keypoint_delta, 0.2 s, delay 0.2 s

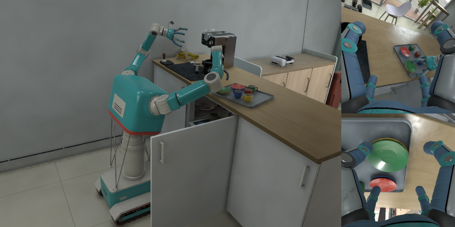R 351 668 1954, 18 97 16, 2 -17 99, 98, tips 0 -55 123, 56 0 123, 0 56 123, -56 0 123. L 106 440 2211, 97 25 2, 24 -95 -22, 120, tips 0 67 123, 66 0 123, 0 -66 123, -67 0 123. Base. Camera 1618, 1 43 90, 100 -3 0

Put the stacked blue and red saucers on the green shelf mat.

R499499500500501495500500504t500500500i500500500m500500500r500500500 L499499500500496498499504500t500500500i500500500m500500500r500500500 B601501476
